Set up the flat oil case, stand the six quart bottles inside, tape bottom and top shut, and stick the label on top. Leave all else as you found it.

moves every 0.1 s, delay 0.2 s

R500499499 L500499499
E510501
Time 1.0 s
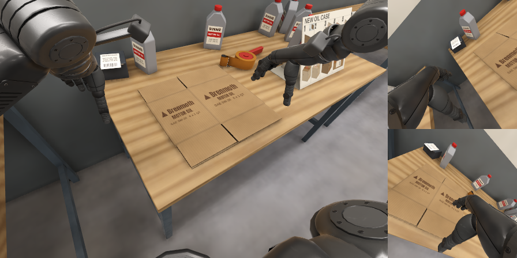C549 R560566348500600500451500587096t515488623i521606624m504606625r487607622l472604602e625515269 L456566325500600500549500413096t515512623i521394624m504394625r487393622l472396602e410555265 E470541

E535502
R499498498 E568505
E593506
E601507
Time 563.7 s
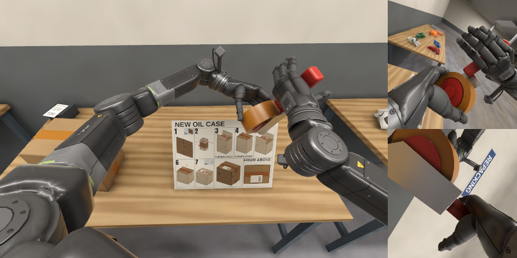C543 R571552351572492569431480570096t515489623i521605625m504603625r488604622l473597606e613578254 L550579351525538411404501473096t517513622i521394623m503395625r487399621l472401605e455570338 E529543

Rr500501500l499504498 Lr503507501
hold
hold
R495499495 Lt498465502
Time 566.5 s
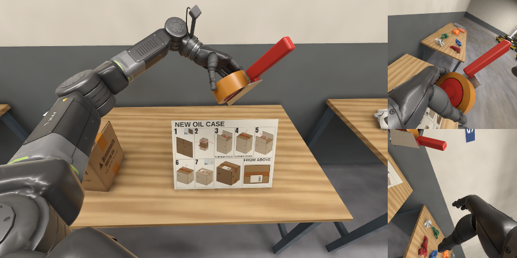C543 R598537295562570536493459591096t515488623i521602625m504606625r487607622l472605602e626562241 L527564370535555425414488451096t515514622i521395623m504395625r487399622l472401605e439555339 E529543

R530501458495508519500e515481423 L450496532507489510500
R527509460496508520500e508486414 L449497532507489510500i497529504r503508501
R525519463496507520500e499494413 L448497531507489510500
R523530466496507520500e488496411 L448496531507489510500
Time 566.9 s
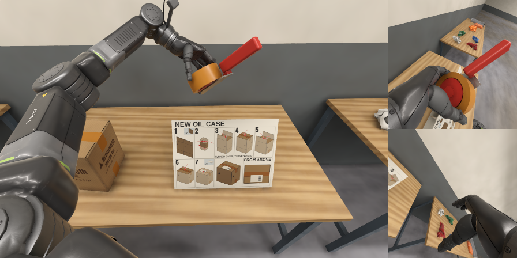C543 R609537280546585526512465593096t515488623i521602625m504606625r487607622l472605602e635554214 L509564384538567436424483437096t515514622i521395623m504395625r487399622l472401605e432550337 E529543

R521536468495508520500e478488408 L447497531507489510500
R518538470495508519500e465469406 L447497531507489510500
R517537472496507518500 L446498530507489510500
R514530477497506515500 L449501527507489510500
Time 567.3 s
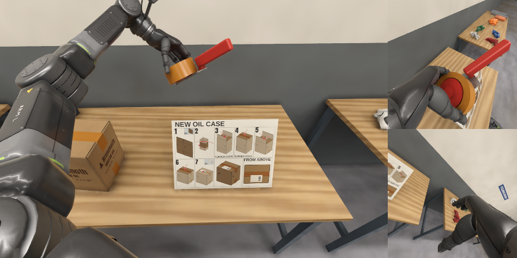C543 R617550267524596517529476593096t515488623i521602625m504606625r487607622l472605602e631551181 L488564397537577448437480425096t515514622i521395623m504395625r487399622l472401605e427545336 E529543

R510521483499505511500 L455507524507489510500
R506512490499503507500 L466522519507488510500
L478538513507488510500e474513488
L488551506507488510500e469518486
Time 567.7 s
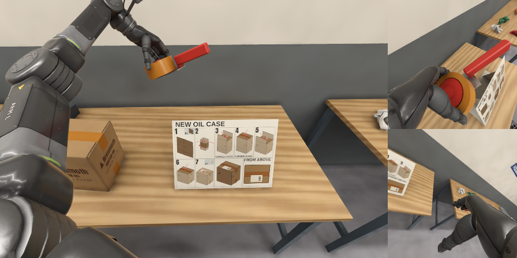C543 R621561259507599513539485591096t515488623i521602625m504606625r487607622l472605602e618538156 L470567408533585460451479415096t515514622i521395623m504395625r487399622l472401605e426542335 E529543

L493558502507489510500e472518486
L495561501508488510500
L496562501508488510500
L496561501508488510500
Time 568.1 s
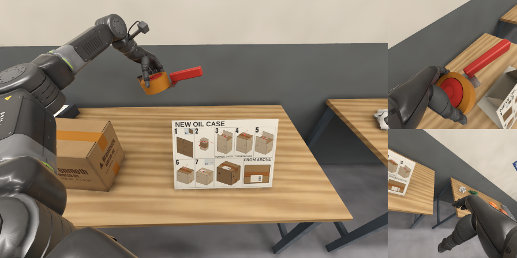C543 R622561259505599512540487591096t515488623i521602625m504606625r487607622l472605602e616537155 L465587411526593473468482407096t515514622i521395623m504395625r487399622l472401605e416548331 E529543

L496561501507488511500
L496561501507488511500
L496562501507488510500e504514501
L496562501507488510500e510515505
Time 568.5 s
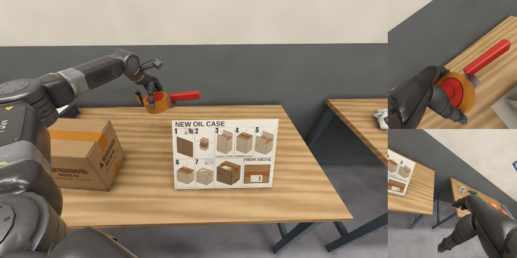C543 R622561259505599512540487591096t515488623i521602625m504606625r487607622l472605602e617537155 L462612413516598486486488402096t515514622i521395623m504395625r487399622l472401605e411554328 E529543

L496562502508488510500e514518506
L496562502508489510500e519523508
L496560502507489510500e524526509
L497552502505491508500
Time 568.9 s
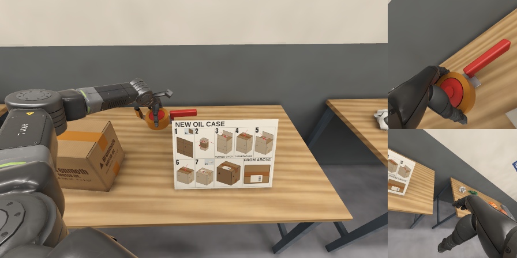C543 R622561259505599512540487591096t515488623i521602625m504606625r487607622l472605602e616537155 L460636414504600496502496400096t516514622i521395623m504395625r487399622l472401605e414561329 E529543

L498543501504493506500
L499530501
L499518500
L500507500
